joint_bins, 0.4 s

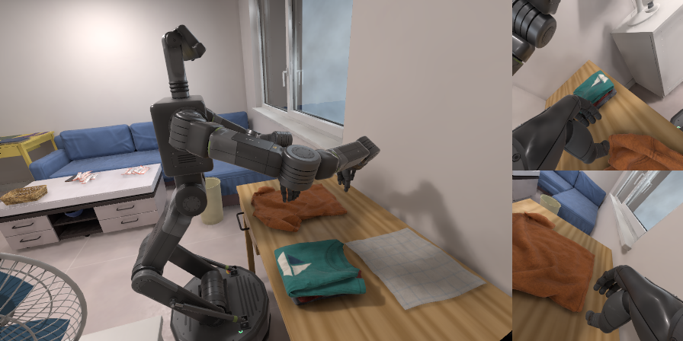R joints 71 35 -74 62 108 -62 -60, 577 -167 914, 1 6 -100, 25 97 6, 39, tips 15 20 124, 21 74 125, 4 74 125, -12 74 121, -27 76 109. L joints 57 5 -73 96 69 -67 -18, 322 -166 917, -1 -4 -100, 14 99 -4, 41, tips 15 -19 124, 21 -75 125, 4 -75 125, -13 -76 122, -27 -77 109. Torso joints 337. Base. Camera 61 -916 1362, 19 90 -39, 97 -23 -7

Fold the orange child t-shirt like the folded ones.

131 118 129 110 130 119 117 105 128 128 128 128 128 128 128 128 128 128 128 128 128 128 128 131 119 126 117 134 125 118 109 128 128 128 128 128 128 128 128 128 128 128 128 128 128 128 128 128 128 128
